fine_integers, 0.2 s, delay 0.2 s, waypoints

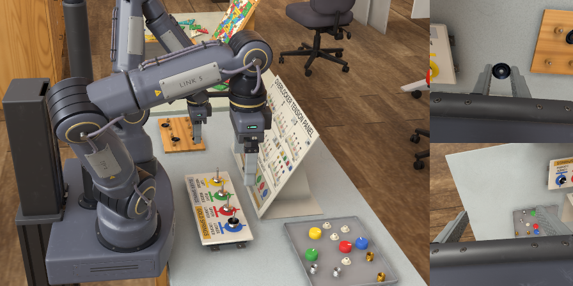R 300 -350 1269, 0 0 -100, 0 100 0, 110. L 273 327 960, 0 1 -100, -4 100 1, 29. Base. Camera 118 -1280 1839, 12 87 -49, 99 -12 1
29991,-35037,126935,9,-31405,18,11000,27337,32732,96039,662,-31373,-89,2936,0,0,0

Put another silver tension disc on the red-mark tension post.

30002,-35063,126925,10,-31412,9,11000,29219,22350,96599,1522,-31389,-101,2119,-35,9,0
